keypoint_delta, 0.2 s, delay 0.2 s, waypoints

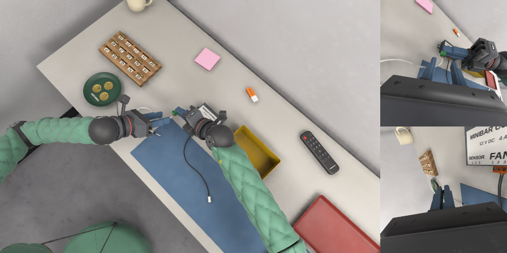R -42 931 360, -61 50 62, 35 87 -36, 6. L -99 909 330, 78 50 37, 61 -50 -62, 36. Camera 1012, -1 95 31, 100 1 0

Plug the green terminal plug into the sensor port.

R501499501501506497498496501 L526518513493506510507494494
